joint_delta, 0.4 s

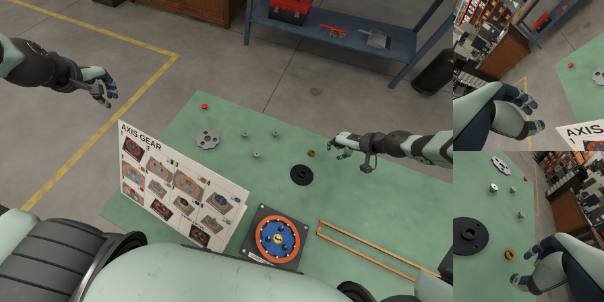R joints 115 31 -1 88 -25 -14 -69, 538 -285 99, 1 0 -100, 68 73 0, 18, tips 13 18 104, 13 61 105, 5 36 61, -8 34 55. L joints 167 79 42 125 83 4 -39, 419 382 338, 0 0 -100, -99 -17 0, 18, tips 12 -23 105, 20 -54 105, 5 -54 105, -8 -34 55. Torso joints 801. Base. Head 12 60. Camera 119 15 717, 49 10 -87, 21 -98 0

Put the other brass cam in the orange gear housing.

R301434598179416270461506t500496500i499503500m500501501r500500501 L502501501502502499501501t500500500i500500500m500500500r500500500 B500500500 E500500
